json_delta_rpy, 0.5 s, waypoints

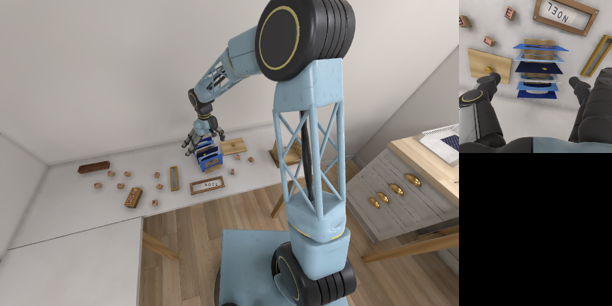R 611 335 169, 0 0 -100, -48 88 0, 140, tips 0 -83 176, 30 122 159, 0 80 178, -30 122 159. Camera 16 205 825, 63 2 -78, 3 -100 0

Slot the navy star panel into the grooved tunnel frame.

{"arm": {"position": {"x": 0.8, "y": 14.8, "z": -57.5}, "rotation": {"roll": -0.5, "pitch": -0.1, "yaw": -0.5}, "grip": 0.90, "thumb": {"thumb_x": 0.0, "thumb_y": 1.1, "thumb_z": 0.1}, "index": {"index_x": 0.0, "index_y": 1.6, "index_z": -0.7}, "middle": {"middle_x": 0.0, "middle_y": -1.0, "middle_z": 0.0}, "ring": {"ring_x": 0.0, "ring_y": 1.6, "ring_z": -0.7}}}
